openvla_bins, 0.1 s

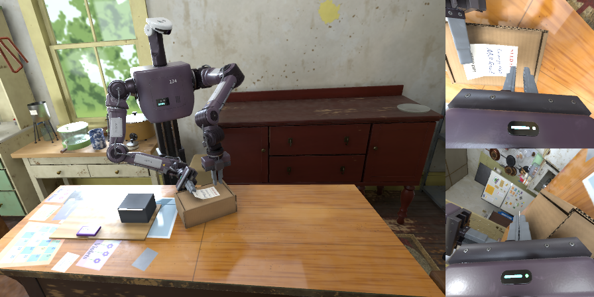R -126 176 1141, 39 37 -85, -49 86 15, 0. L -21 139 1152, 7 90 43, 92 -22 33, 14. Base. Camera 743, -7 -90 -42

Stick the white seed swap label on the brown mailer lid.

128 128 128 128 128 128 0 122 135 129 128 128 128 32 128 128 128
